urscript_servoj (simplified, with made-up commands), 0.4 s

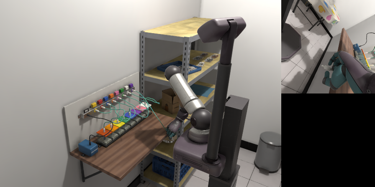R joints 31 63 -29 104 -114 -71 -21, 339 -222 830, 29 0 -96, 1 100 1, 11, tips 17 29 106, 18 65 107, 6 43 74, -10 41 66, -22 39 59. Torso joints 760. Base. Camera -328 1153 1854, 51 -76 -41, -83 -56 0
servoj([0.5475, 1.0985, -0.5105, 1.8100, -1.9839, -1.2313, -0.3661])
rq_move(227)
set_thumb([0.017, 0.029, 0.106])
set_index([0.018, 0.065, 0.107])
set_middle([0.006, 0.043, 0.074])
set_ring([-0.010, 0.041, 0.066])
set_little([-0.022, 0.039, 0.059])
set_torso([0.760])
set_base([0.000, 0.000, 0.0000])

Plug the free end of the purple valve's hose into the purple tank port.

servoj([0.5795, 1.0905, -0.4870, 1.8459, -1.9205, -1.2051, -0.4383])
set_middle([0.006, 0.043, 0.073])
set_ring([-0.010, 0.041, 0.065])
set_little([-0.021, 0.039, 0.060])
set_base([0.000, 0.000, 0.0001])
